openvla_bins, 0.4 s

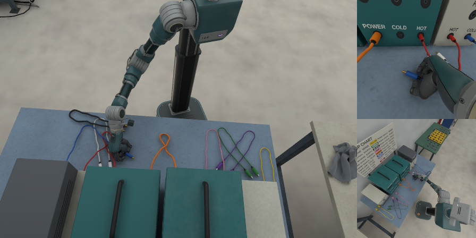R -255 179 1151, 38 64 67, -46 76 -47, 13, tips 17 27 107, 17 67 108, 6 43 74, -10 40 66, -21 39 60. Base. Camera 1108, 8 -48 -87

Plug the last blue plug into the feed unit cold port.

128 128 128 128 128 128 12 129 132 128 129 122 128 128 128 128 128 128 128 128 128 128 128 128 128
